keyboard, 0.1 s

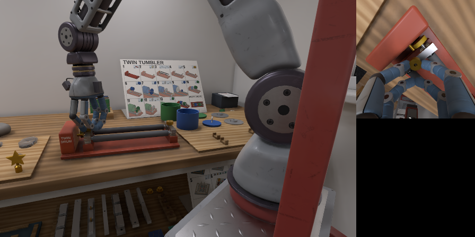R -253 212 610, 7 100 -3, 39 0 92, 17, tips 19 -16 146, 18 17 146, -18 4 142, -18 -7 143. Base. Camera 290, 1 28 96, 100 -3 0

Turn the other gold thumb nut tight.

> a1 s2 e7 x15 index 0 1 1 ring 0 -1 1
